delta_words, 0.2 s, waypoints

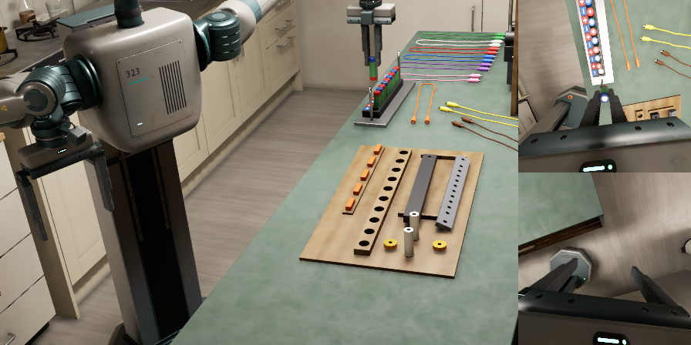R -430 693 1204, 0 100 0, -79 0 -62, 128. L 246 756 2055, -1 100 0, 91 1 -42, 20. Base. Camera 960, -5 47 88, 99 11 0

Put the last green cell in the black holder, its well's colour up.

R right 0 L right 5 down 31 away 36 tipaway 0 close 20 B500500500
